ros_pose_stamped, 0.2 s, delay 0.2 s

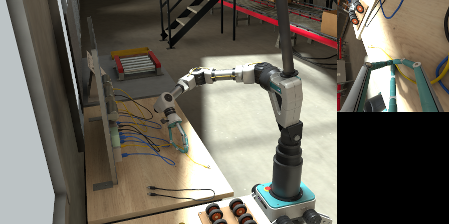R 618 30 13, -14 71 -69, 14 -68 -72, 0, tips 0 -4 201, 6 2 200, -4 3 201. Base. Camera 1006 1560 986, -18 -88 -43, -97 23 -7
pose: {position: {x: 0.6176, y: 0.0297, z: 0.0132}, orientation: {x: -0.915, y: -0.093, z: 0.038, w: 0.391}}
gripper: {position: 0.0000}
thumb: {thumb_x: 0.0000, thumb_y: -0.0039, thumb_z: 0.2009}
index: {index_x: 0.0059, index_y: 0.0018, index_z: 0.2005}
middle: {middle_x: -0.0040, middle_y: 0.0026, middle_z: 0.2010}
base: {forward: 0.0000, left: 0.0000, turn_left: 0.000}

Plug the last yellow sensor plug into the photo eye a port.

pose: {position: {x: 0.6181, y: 0.0298, z: 0.0112}, orientation: {x: -0.915, y: -0.091, z: 0.038, w: 0.390}}
gripper: {position: 0.0114}
thumb: {thumb_x: 0.0000, thumb_y: 0.0103, thumb_z: 0.1954}
index: {index_x: -0.0105, index_y: -0.0059, index_z: 0.1939}
middle: {middle_x: 0.0121, middle_y: -0.0069, middle_z: 0.1937}
